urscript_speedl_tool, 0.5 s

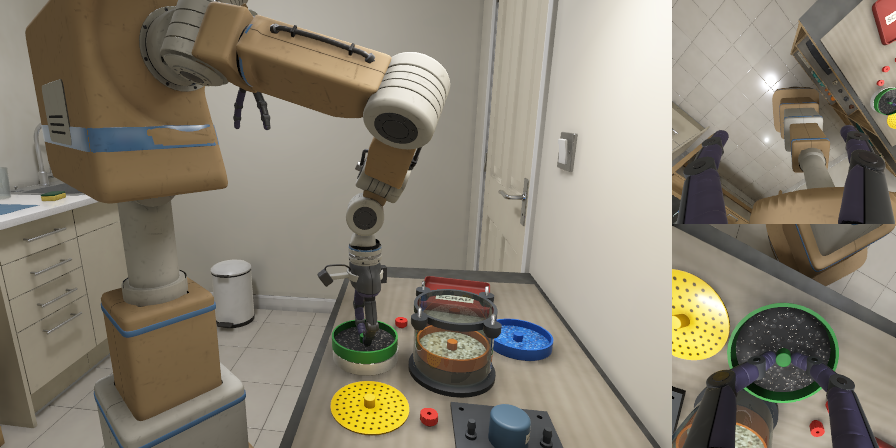R 48 405 718, 0 100 1, -22 -1 98, 15, tips 0 -17 146, 0 15 147. L -221 24 1124, 0 100 0, 67 0 -75, 126, tips 0 75 146, 0 -74 147. Base. Camera 467, 0 25 97, 100 2 0

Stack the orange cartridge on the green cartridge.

speedl(in_tool([-0.015, -0.009, -0.105, 0.01, 0.01, 0.17]), a=5) # right
rq_move(194) # right
set_thumb([0.000, -0.012, 0.001]) # right
set_index([0.000, 0.015, 0.001]) # right
speedl(in_tool([0.000, 0.000, 0.000, 0.00, 0.00, 0.00]), a=5) # left
rq_move(0) # left
set_thumb([0.000, 0.000, 0.000]) # left
set_index([0.000, 0.000, 0.000]) # left
set_base([0.000, 0.000, 0.000])
